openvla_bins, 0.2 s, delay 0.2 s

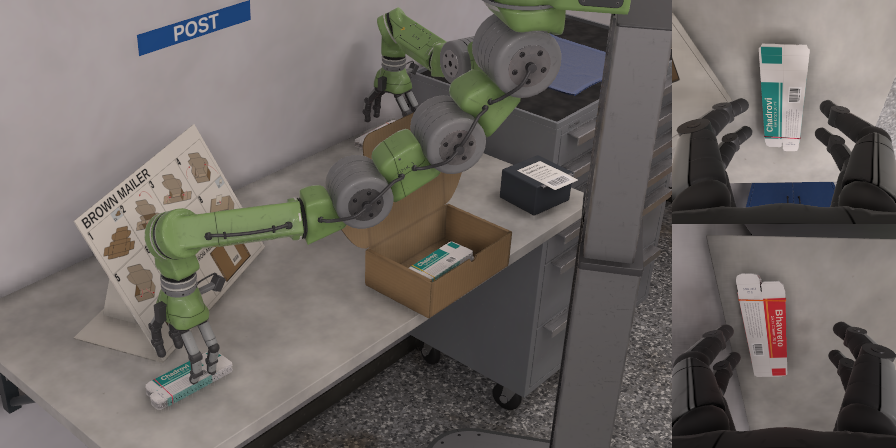R 141 -258 2594, 0 86 51, 75 34 -57, 112, tips 19 -64 147, 18 63 147, -18 64 147, -18 -64 147. L -259 233 1771, 0 86 51, 68 38 -63, 79, tips 19 48 146, 18 -48 146, -18 -47 146, -18 47 147. Base. Camera 1161, 0 -86 -51

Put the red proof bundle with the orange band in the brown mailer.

128 140 136 128 128 128 226 128 128 128 128 128 128 128 128 128 128 128 128 128 140 135 128 128 128 161 128 128 128 128 128 128 128 128 128 128 128 128 128 128 128
